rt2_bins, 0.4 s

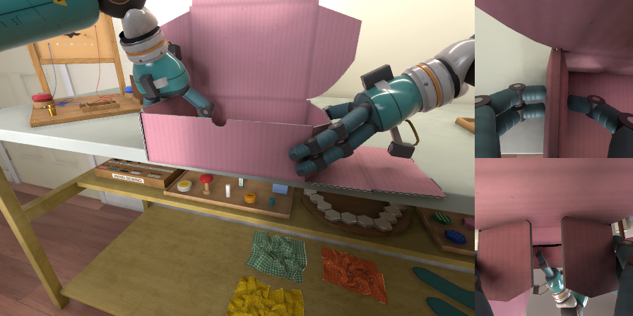R 517 29 815, -7 87 -49, -100 -8 1, 126, tips 0 -93 133, 12 77 145, -12 78 143. L 558 245 798, 43 -8 -90, 2 -100 9, 22, tips 0 23 128, 12 -16 128, -12 -16 128. Base. Head 17 25. Camera 183 27 935, 86 26 -43, 29 -96 0

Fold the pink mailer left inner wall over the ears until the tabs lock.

0 128 128 128 128 128 128 0 128 128 128 128 128 128 128 128 128 128 130 128 109 127 128 250 128 123 127 128 132 127 128 133 127 128 128 128 128 128
